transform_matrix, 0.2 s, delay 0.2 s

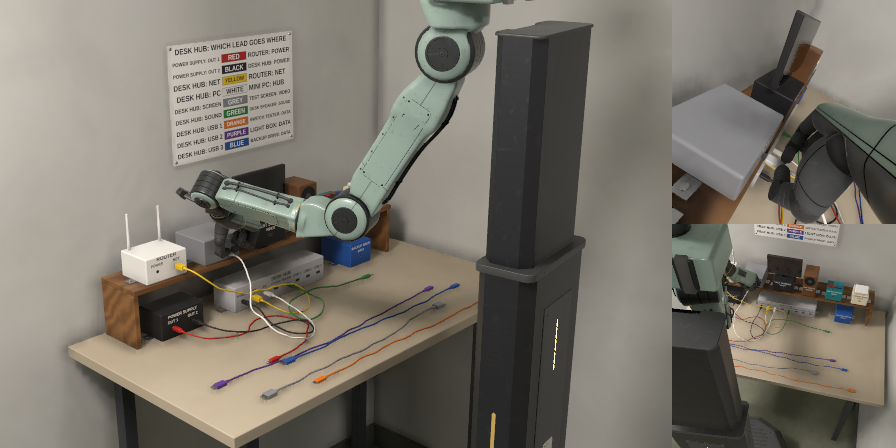R 668 10 954, 23 -5 -97, -5 -100 4, 0, tips 25 42 129, 24 68 130, 8 54 75, -14 52 66. Base. Camera -827 1601 1760, 56 -76 -32, -80 -59 0
matrix: 0.971 -0.049 0.234 0.668 -0.037 -0.998 -0.052 0.010 0.236 0.042 -0.971 0.954; gripper: 0.000; thumb: 0.025 0.042 0.129; index: 0.024 0.068 0.130; middle: 0.008 0.054 0.075; ring: -0.014 0.052 0.066
base: 0.000 0.000 0.000

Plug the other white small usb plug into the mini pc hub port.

matrix: 0.971 -0.048 0.236 0.673 -0.037 -0.998 -0.052 0.010 0.238 0.042 -0.970 0.954; gripper: 0.001; thumb: 0.026 0.060 0.119; index: 0.028 0.052 0.121; ring: -0.014 0.051 0.067
